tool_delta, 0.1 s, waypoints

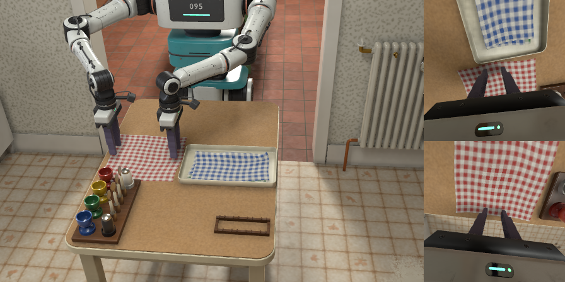R -380 984 1381, 0 100 0, -16 0 -99, 40. L -169 985 1351, 0 100 1, -16 1 -99, 40. Base. Camera 1017, -3 58 82, 100 5 0

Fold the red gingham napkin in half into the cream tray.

R501500512498499500503 L500501512498500500503 B500500500
